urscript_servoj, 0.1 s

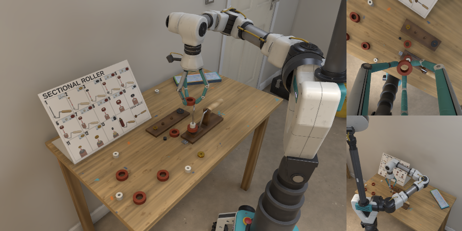R joints 101 47 -80 115 -81 101 5, 425 -124 986, 0 0 -100, -43 -90 0, 40, tips 0 -25 198, 23 14 199, -23 14 199. Torso joints 285. Base. Camera 240 731 1555, 23 -77 -59, -96 -29 1
servoj([1.7636, 0.8135, -1.4027, 2.0093, -1.4073, 1.7569, 0.0943])
rq_move(197)
set_thumb([0.000, -0.025, 0.198])
set_index([0.023, 0.014, 0.199])
set_middle([-0.023, 0.014, 0.199])
set_torso([0.285])
set_base([0.000, 0.000, 0.0000])

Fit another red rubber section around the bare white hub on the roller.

servoj([1.7849, 0.8686, -1.4027, 2.0456, -1.3778, 1.7706, 0.0806])
rq_move(218)
set_thumb([0.000, -0.005, 0.192])
set_index([-0.007, -0.004, 0.187])
set_middle([0.007, -0.003, 0.187])
set_base([0.000, 0.000, -0.0001])
